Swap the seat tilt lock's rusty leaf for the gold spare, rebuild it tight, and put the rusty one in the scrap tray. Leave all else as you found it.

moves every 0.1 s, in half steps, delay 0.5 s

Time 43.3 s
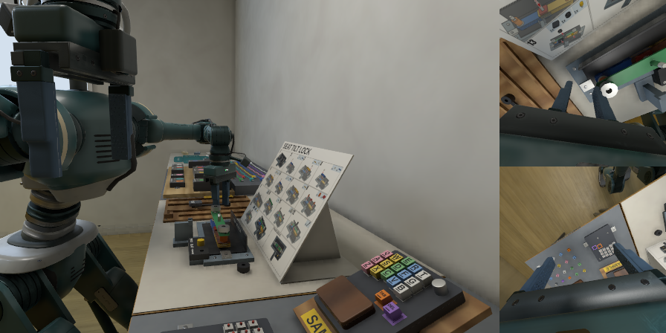C509 R461514329500600499510501600110e386470325 L477569490500600501448501415039e458514563

L519500480
L503500484
L496498489
hold
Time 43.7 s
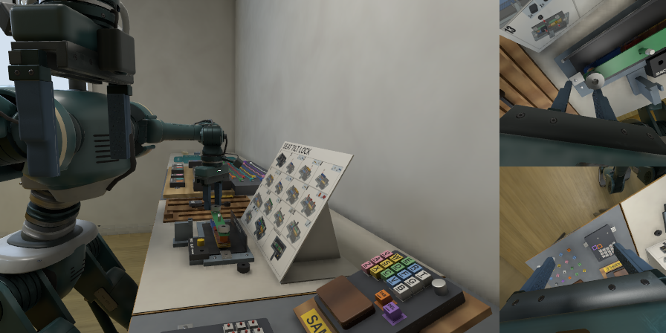C509 R460514328501600499510501600110e386470325 L473569483499600501447500415041e463515557

hold
L500500500500500500460
hold
hold
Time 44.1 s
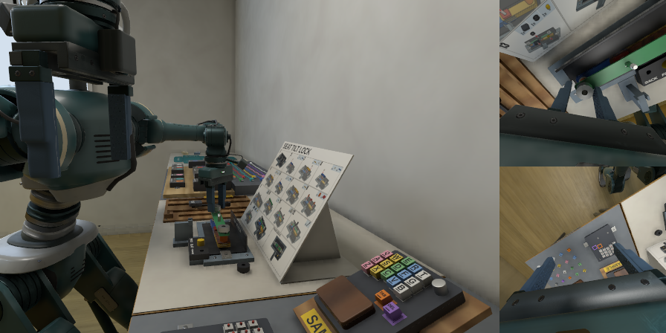C509 R461514328500600499510501600110e386470325 L476569479500600500447500415040e466515554

hold
hold
hold
hold
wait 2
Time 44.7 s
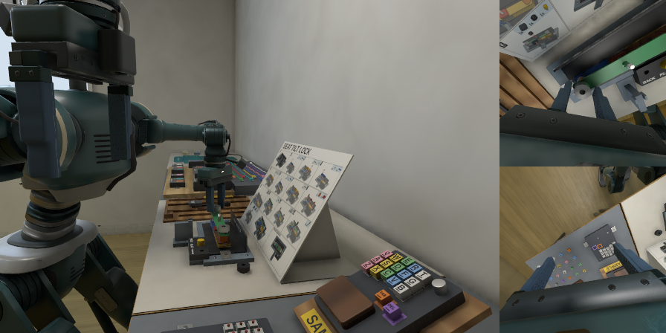C509 R461514328500600499510501600110e386470325 L476568479500600500447500415038e466515554

hold
L498500499498458499500e498494504
L498500499498414499500
L498500499499394502500
L498500499499394502500
L499500497499394502500
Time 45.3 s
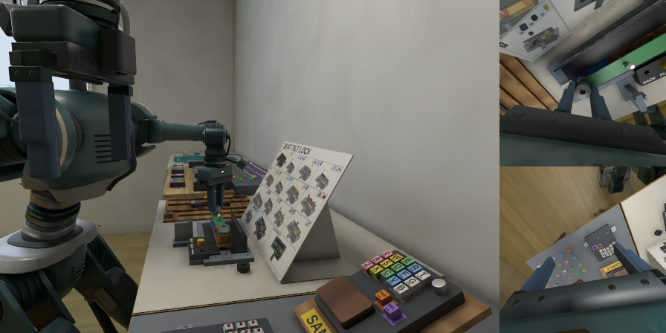C509 R461514328500600499510501600110e386470325 L476568479500600500448500415028e466515554

L499500497499392502500e501502498
L499500497498392499500
L499500497498394499500
L499500497497394501500e499498502
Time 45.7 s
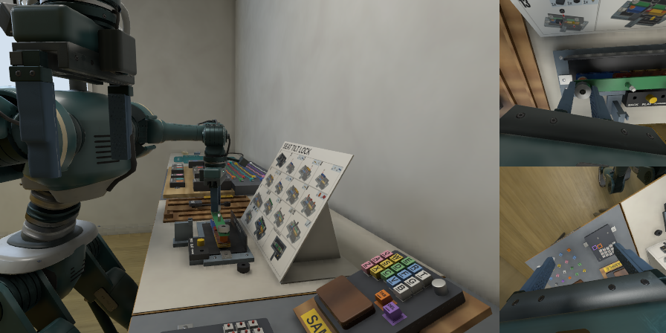C509 R461514328500600499510501600110e386470325 L476568479500600500513500401027e466515554

L499500497497392501500
L501500498497392501500
L501500498497394501500
L501500498498392499500
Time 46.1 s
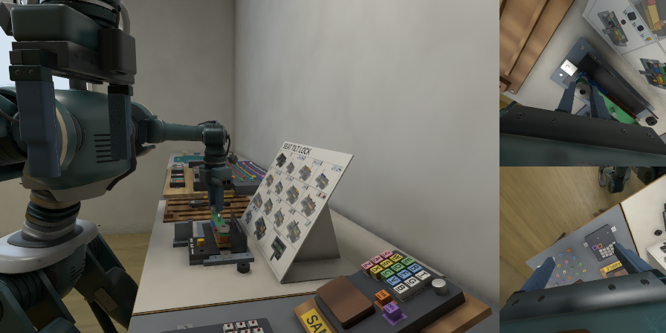C509 R461514328500600499510501600110e386470325 L476568479500600501578500438027e466516554

L501500498498392499500e499498502
L501500498498392499500
L501500498498394499500
L501500498498394499500
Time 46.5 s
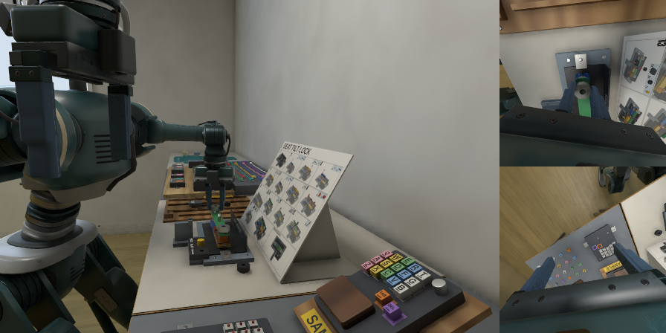C509 R461514328500600499510501600110e386470325 L476568479500600501600500510027e466516554

L501500498498394499500
L501500498498392499500e498498504
L501500498498392499500
L501500498498392499500
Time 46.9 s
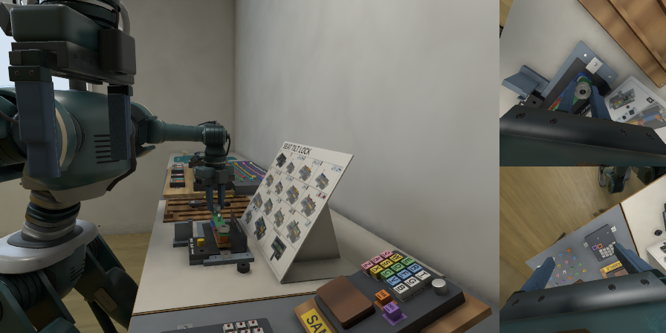C509 R461514328500600499510501600110e386470325 L475568479500600501564500577027e466517554

L501498498498394499500
L501498498498394499500
L501496498499392497500e500500500
L503496499499392497500
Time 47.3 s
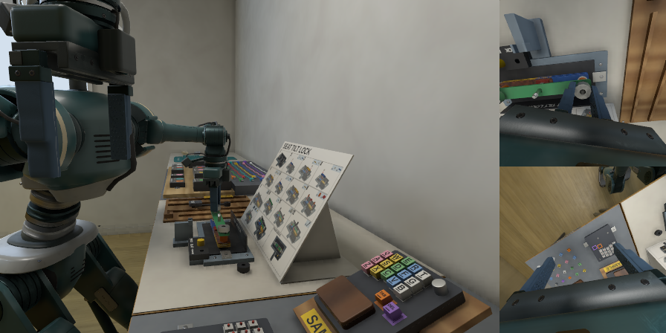C509 R461514328500600499510501600110e386470325 L475568479499600501492499600027e466517554

L500496500498400499500
L500498500498436499500
L500500500500476500500
hold
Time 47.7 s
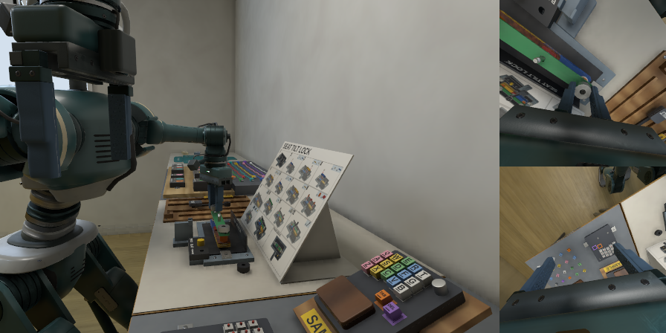C509 R461514328500600499510501600110e386470325 L476568479500600500425499566027e466518554

hold
L500490500500504500500e501484503
L500478504500510500500e499484502
L499474520500534500500e487486518
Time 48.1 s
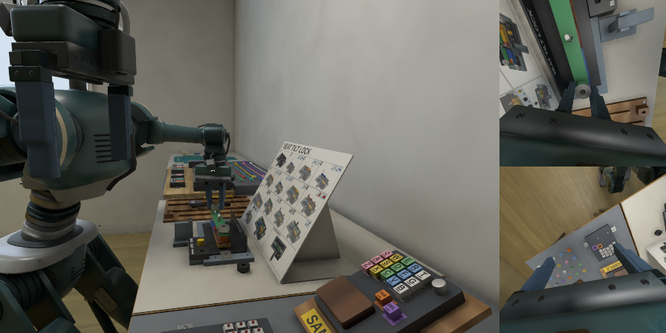C509 R461514328500600499510501600110e386470325 L476567479500600500403500524027e466518554

L498478537500558500500e472488529
L496486549502574501500
L497496552502582501500
L496504554502586501500
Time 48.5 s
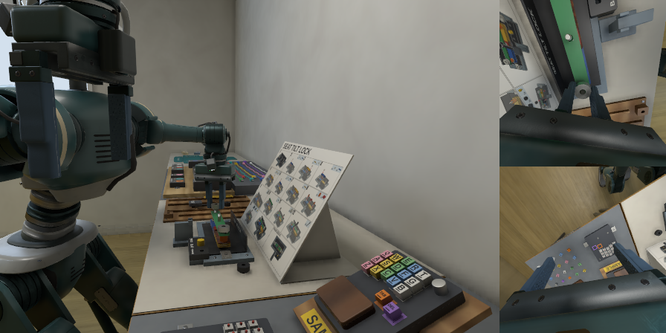C509 R461514328500600499510501600110e386470325 L476565479500600500404500527027e466516554

L497504552501586498500
L497504552501586498500
L497506552502586501500
L496506554502586501500
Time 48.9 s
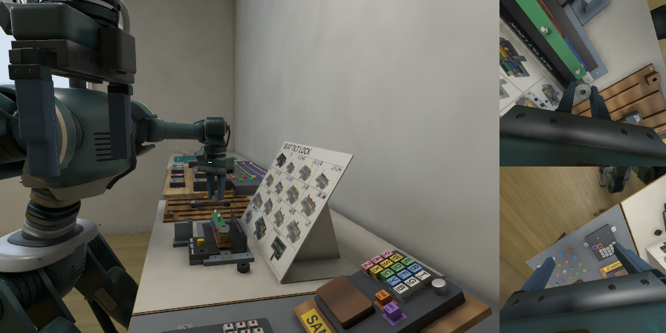C509 R461514328500600499510501600110e386470325 L475562488500600500428500569027e459515562

L496506554502586501500
L495508551503586499500
L496512549502588501500
L496518549502588501500
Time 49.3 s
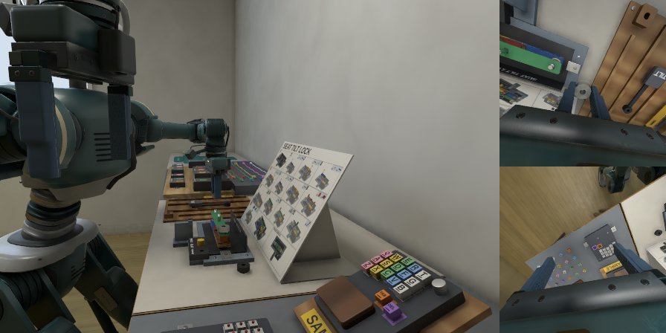C509 R461514328500600499510501600110e386470325 L474564499500600500482500598027e448514570

L497524547502586501500
L497530543502586501500
L498536535502584501500
L498544526500574500500
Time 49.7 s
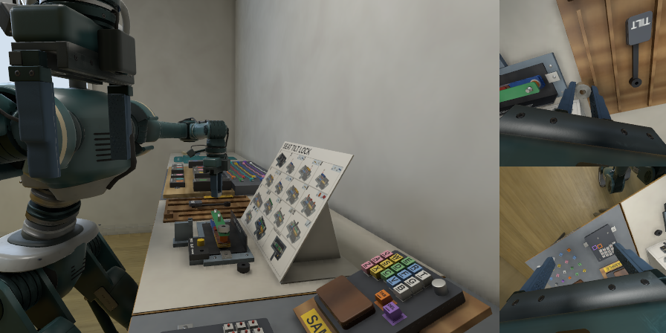C509 R461514328500600499510501600110e386470325 L473566510500600500543500590027e436513576

L499546515500560500500
L498542508500536500500
L499536502500516500500
L500524500
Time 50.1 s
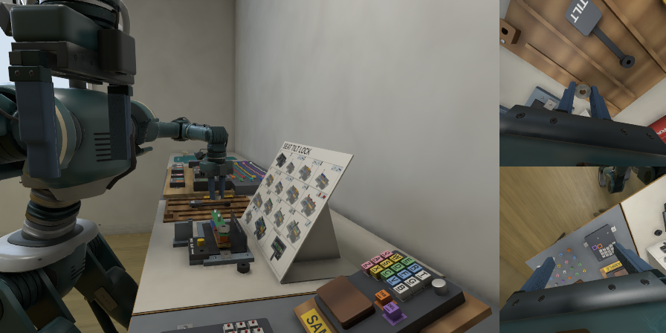C509 R461514328500600499510501600110e386470325 L473572519500600500587500549027e428513579

L500514500
hold
hold
hold
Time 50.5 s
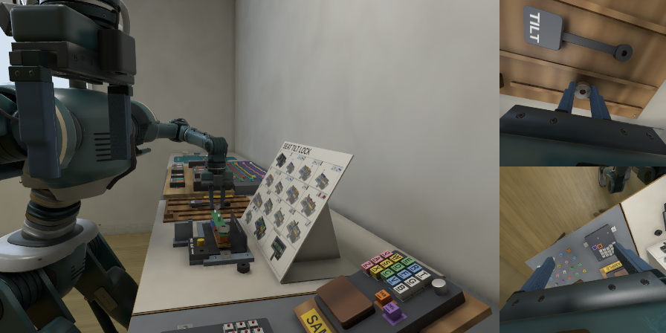C509 R461514328500600499510501600110e386470325 L473581521500600500598500522027e426514579

L500504500500500500512
hold
hold
hold
L500492500
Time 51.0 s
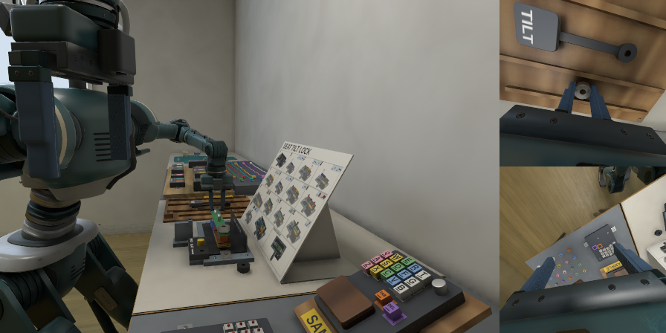C509 R461514328500600499510501600110e386470325 L473582521500600500598500522027e426514579

L500482500
L499464497500504500500
L501444494500512500500
L503432475500532500507
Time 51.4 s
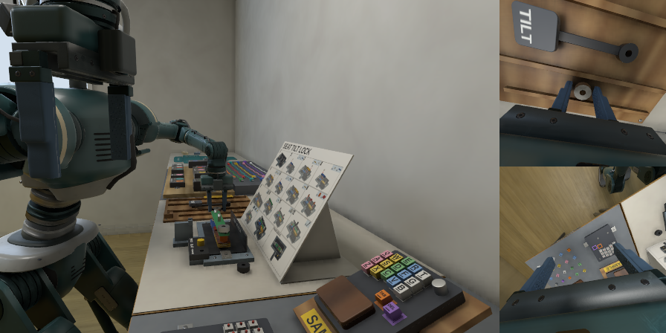C509 R461514328500600499510501600110e386470325 L473583521500600500598500521039e426514579

L509432446500558500500
L514446418500576500500e589504468
L516464399500584500500e612500448
L516478390500586500500
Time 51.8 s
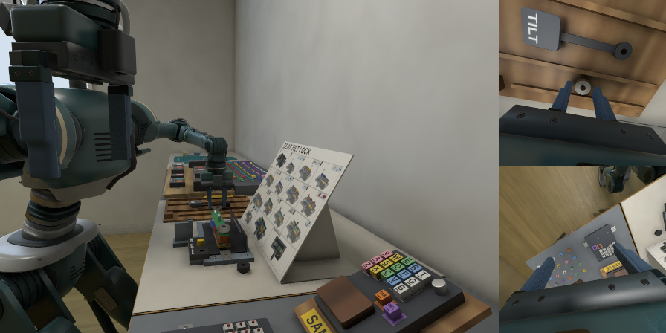C509 R461514328500600499510501600110e386470325 L473576520500600500598500518039e426513580

L515486387499584502500
L516490385499584502500
L518490386500584500500
L518490386498584499500
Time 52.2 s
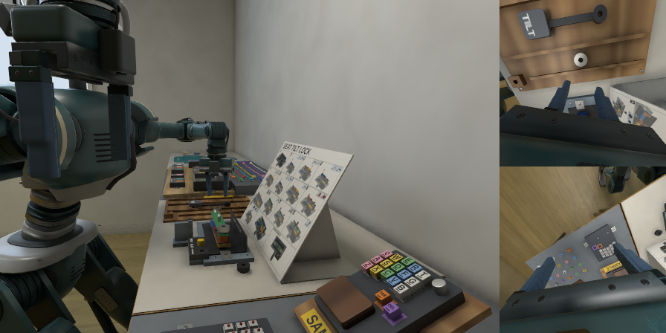C509 R461514328500600499510501600110e386470325 L475564505500600500595500468046e442513573

L516490385498586499500
L516490385498586499500
L515490387498584499500
L516492390498584499500
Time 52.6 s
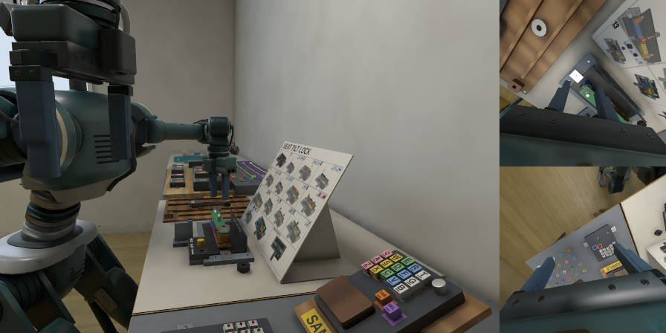C509 R461514328500600499510501600110e386470325 L478561482500600501558501419046e465515555

L517498393498584499500
L513510410498572499500e519498416
L509524437498550499500e510504444
L505534467498528499500
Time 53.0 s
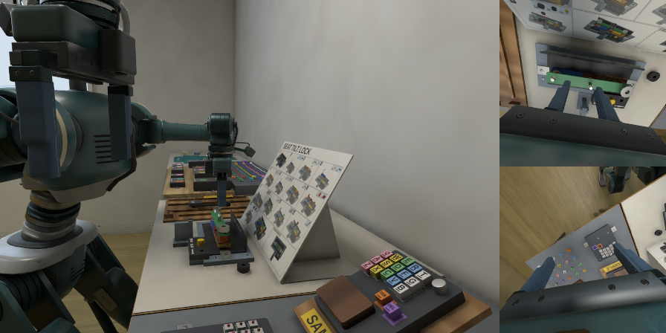C509 R461514328500600499510501600110e386470325 L482559458500600500500500400046e479515533

L504542488500512500500
L502540496
L500534500
L500522500498498499460
